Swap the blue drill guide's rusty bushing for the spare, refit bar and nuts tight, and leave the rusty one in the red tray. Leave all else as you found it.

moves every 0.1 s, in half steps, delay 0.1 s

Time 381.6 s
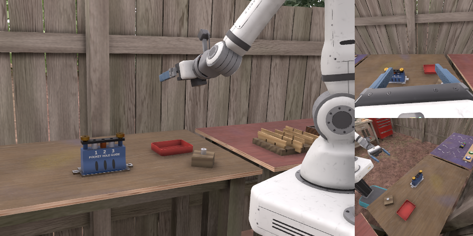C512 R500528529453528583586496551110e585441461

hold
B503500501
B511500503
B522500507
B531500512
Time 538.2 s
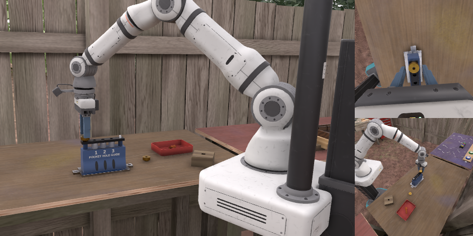C512 R423581552499600500454500589047e496475518

R558468542500474500500
R578484556500468500500
R586500562500466500500
R586512562500466500500
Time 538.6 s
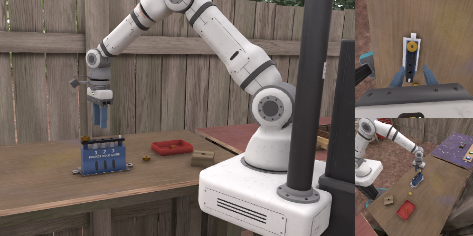C512 R438577563499600500436499577047e506469522

R584520560500466498500
R584526560500466498500
R580534558500466500500
R578542556500466500500
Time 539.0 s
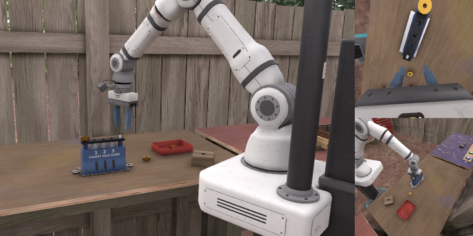C512 R456582576499600500419500559047e513467529

R574552552500466500500
R566562548500468498500
R550568536502470498500
R534568524502474500500
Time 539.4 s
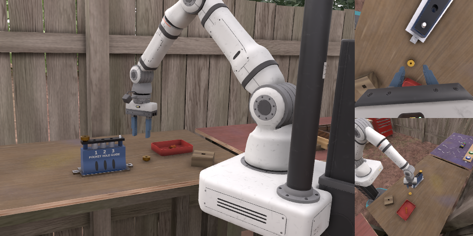C512 R469595586500600500407500538047e515471538

R518554512500480500500
R508536506500488500500
R500516502
R500504498500498500500
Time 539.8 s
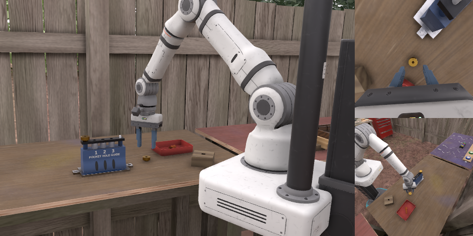C512 R472604588500600500404500528047e514476542

hold
hold
R500508498500494500497
R500516498500486500500
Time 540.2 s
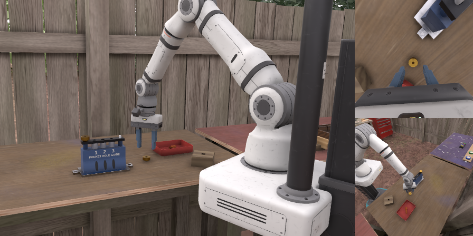C512 R472604587500600500403500526047e514476542

R500526496500476500500
R500532498502470500500
R500532498500474500500
R500528500500480500500
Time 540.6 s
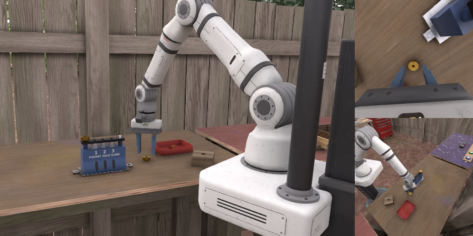C512 R472611587500600500400500508044e511480544

R500522500
R500518500
R500510500
hold
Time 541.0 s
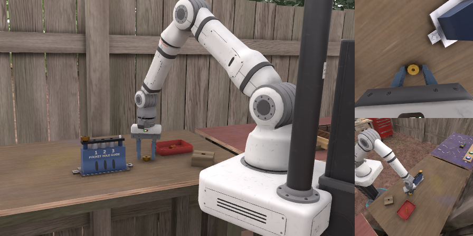C512 R472615587500600500400500503044e510482545

hold
R502498498500500500472
hold
R500500500
hold
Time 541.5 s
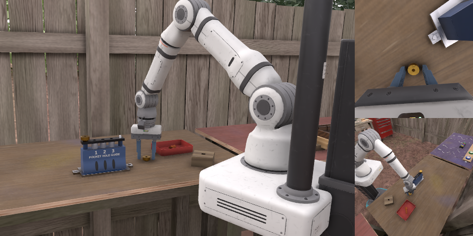C512 R472615587500600500400500503039e510482545

hold
hold
hold
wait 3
R500484500500498500500
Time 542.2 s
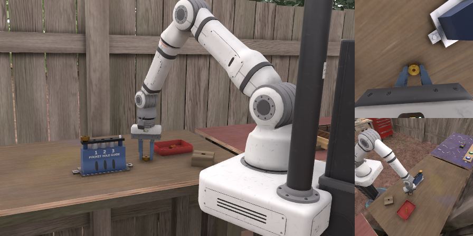C512 R472615587500600500400500503028e510482545

R500470500500492500500
R500460498500480500500
R500460498500470500500
R496458498500464500500
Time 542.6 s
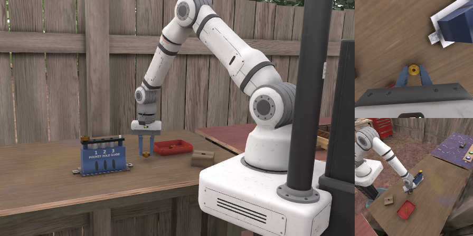C512 R472609587500600500400500493028e512478543

R496458496498462500500
R494458494500462500500
R492460492500462500500
R490462490500462500500
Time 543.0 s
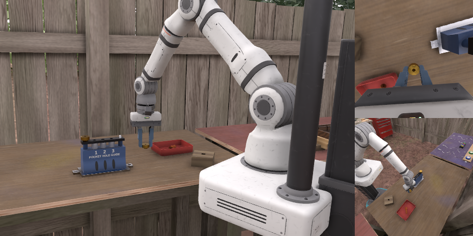C512 R471600586500600500406500466028e515473539

R490462488500462500500
R488462488500462500500
R486464486498464500500
R484466484500464500500
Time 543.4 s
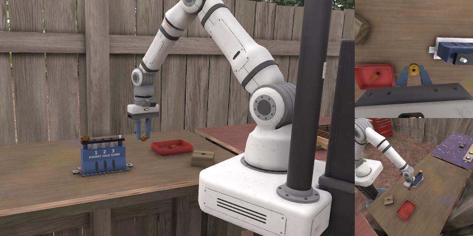C512 R468592583500600500419500441028e516469535

R482466482500462500500
R480468480500462500500
R478470480500462500500
R478474478500462500500
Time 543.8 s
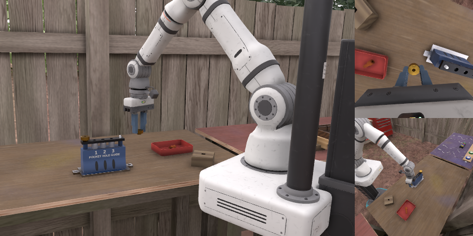C512 R464585579500600500439500421028e516466530

R478474476500462500500
R476476476498464500500
R474480476498464500500
R474486474500462500500
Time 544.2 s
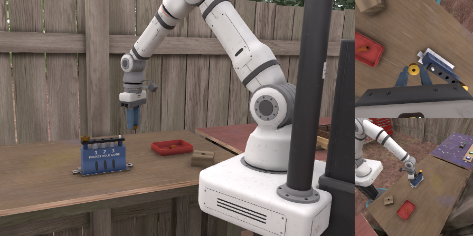C512 R459580575500600500463500407028e515464527

R472488472500462502500
R472492470500462502500
R472498472500464500500
R476508476500464500500
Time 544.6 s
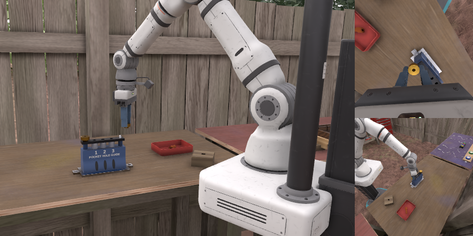C512 R453578569500600500490500400028e513464523

R482518482500468500500
R490524490500480500500
R496522496500492500500
R500514500
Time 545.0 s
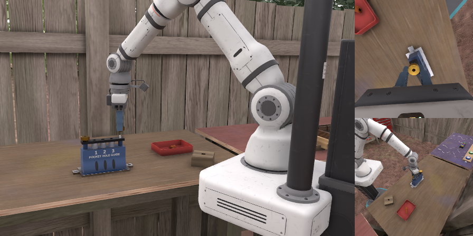C512 R450582565500600500509500400028e510466523

hold
R502500500
hold
hold
R500502500
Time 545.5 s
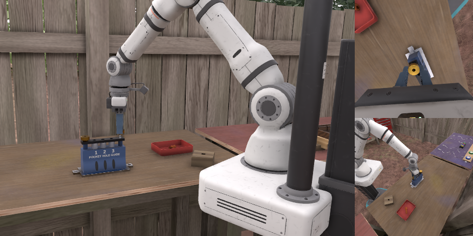C512 R450583565500600500509500400028e510466524

R498506500
R498508498
R500508498
R500510500
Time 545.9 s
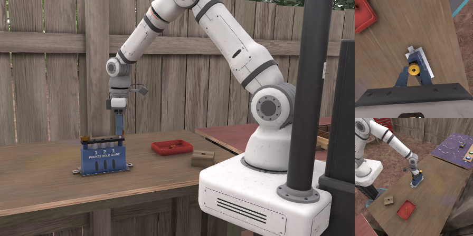C512 R450584565500600501509501400028e509467524

R500512500500506500500
R500512500500544500500
R500512500500586500500
R502512500500606500500
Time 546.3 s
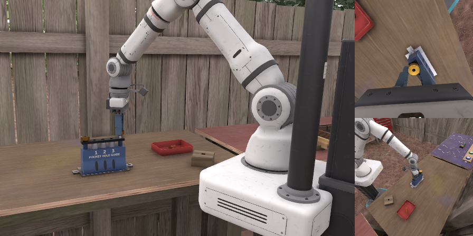C512 R450584565500600501479501402028e509467524

R502512500498610500500
R502504502500612500500
R502502502500612498500
R502502500500612500500
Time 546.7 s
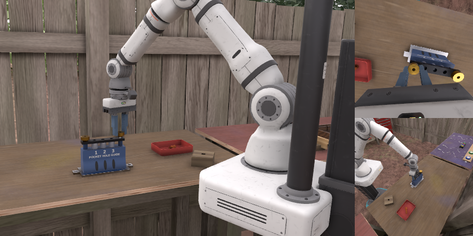C512 R450585566500600500415500448027e509468524

R502502500500612500500
R502502500500610500500
R502502498500610498500
R500502498500612498500
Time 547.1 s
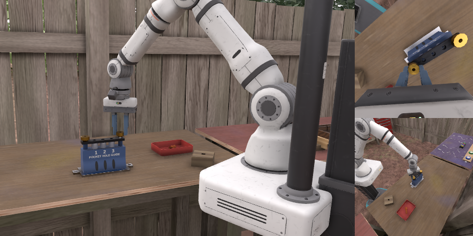C512 R450585566500600500403500525027e509467524

R500502498500612498500
R498502498500610498500
R498502498500610498500
R498502498500612500500
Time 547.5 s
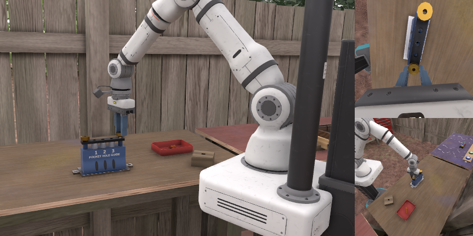C512 R451585565500600500451500587027e509467524

R496500498500612500500
R496500500500610500500
R496500500500602500500
R496500502500566500500
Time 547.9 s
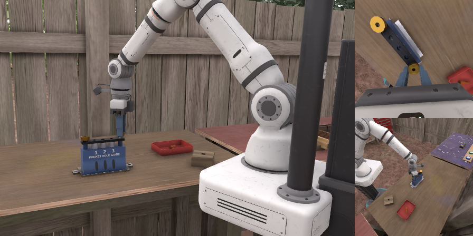C512 R451585565500600500527500596027e509467524

R496500502500526500500
hold
hold
R500500500
hold
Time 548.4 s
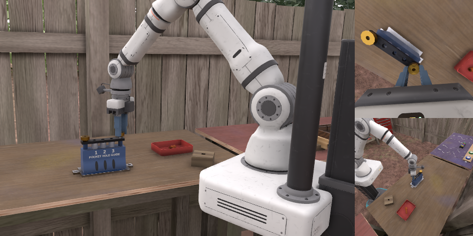C512 R451585565500600500538500592027e510467524

hold
hold
R500500500500500500510
hold
hold
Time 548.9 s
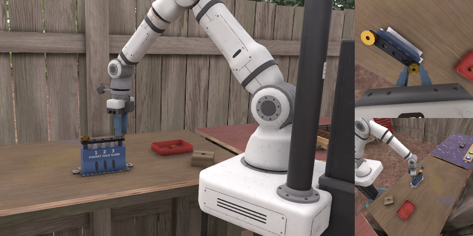C512 R451585565500600500538500592033e510467524

hold
R500500500
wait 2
R498498502500454500500
R496498504500408500500
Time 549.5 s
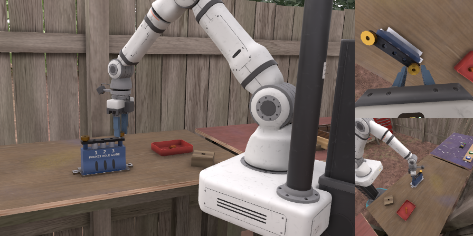C512 R451585565500600500527500596037e509467524

R496500502500388500500
R498500500500386500500
R500498500500386500500
R500498500500386500500
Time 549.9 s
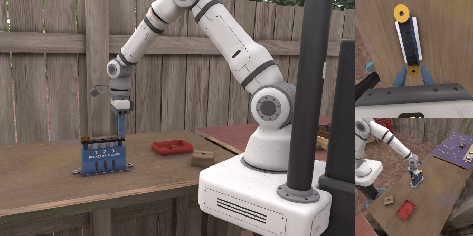C512 R450585565500600500447500585037e509467524

R500500500498386500500
R500500500498386500500
R500500500500386502500
R500498500500386502500
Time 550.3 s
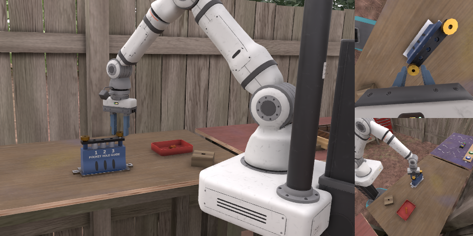C512 R450585565500600500401500517037e509467524

R502498500500388500500
R500500500500388500500
R500500500500386500500
R500500500500386500500
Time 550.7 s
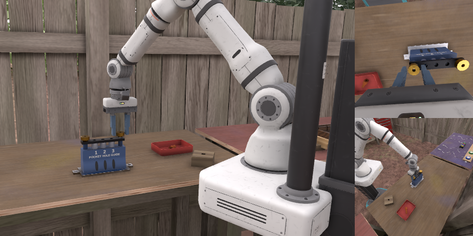C512 R450585565500600500421500439037e509467524

R500500500500386500500
R500500500500386500500
R500500500500386500500
R500498500500386500500
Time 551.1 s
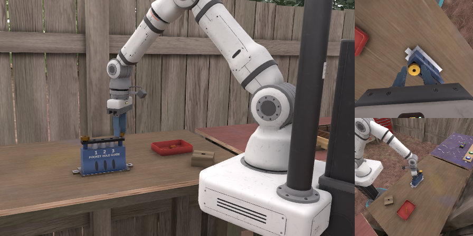C512 R450585565500600500493500400037e509467524

R500498500500386500500
R500500500500386500500
R502500498500386500500
R502500500500386500500
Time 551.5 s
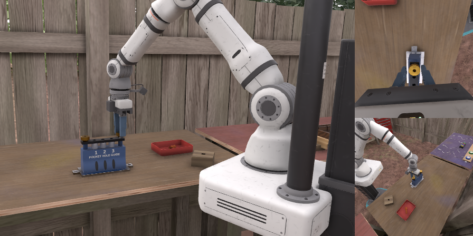C512 R450585565500600500569500428037e509467524

R500498500500386500500
R500500500498386500500
R500500500498386500500
R500500500500386500500
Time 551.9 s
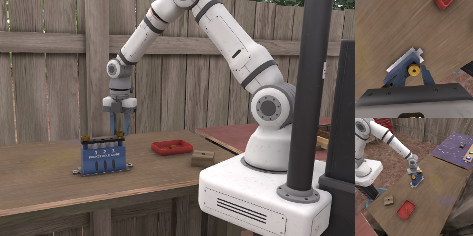C512 R450585565500600500600500503037e509467524

R500500500500386502500
R500500498500394502500
R502498500500434500500
R500498500500476500500
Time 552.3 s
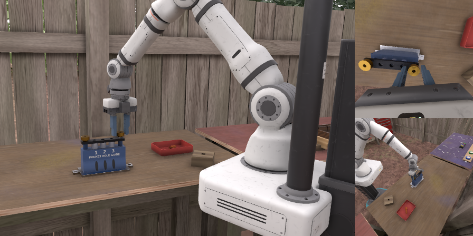C512 R450585565500600500575500567037e509467524

R500500500500496500500
R500500500500500500479
hold
hold
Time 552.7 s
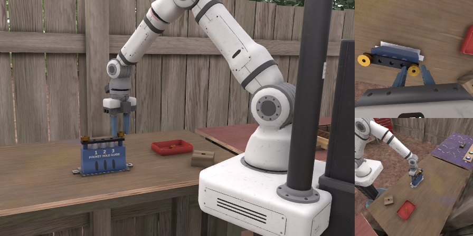C512 R450585565500600500573500568031e509467524

hold
hold
hold
R500500500500508500500
R500500500500546500500
